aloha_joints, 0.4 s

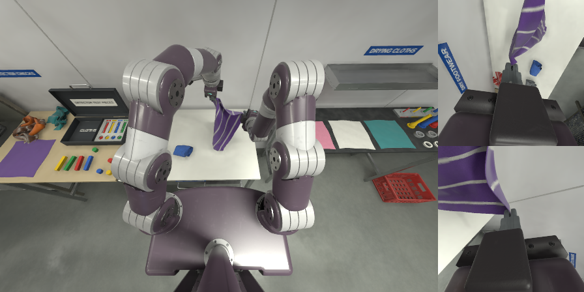R joints -7 37 2 136 2 -58 -74, 538 -142 1184, 88 7 -46, 46 -24 85, 2. L joints -21 28 7 80 -9 48 -72, 557 29 1276, 31 1 -95, -94 13 -31, 2. Torso joints 904. Base. Head 0 60. Camera 10 -1 1763, 50 0 -87, 0 -100 0
[-0.359, 0.494, 0.127, 1.399, -0.154, 0.832, -1.249, 0.02, -0.114, 0.649, 0.031, 2.379, 0.036, -1.012, -1.296, 0.02, 0.904, 0.000, 0.000, 0.000, 0.000, 1.048]

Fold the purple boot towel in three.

[-0.356, 0.515, 0.125, 1.377, -0.158, 0.823, -1.205, 0.03, -0.057, 0.537, -0.112, 2.273, -0.044, -0.403, -1.358, 0.00, 0.904, 0.000, 0.000, 0.000, 0.000, 1.048]
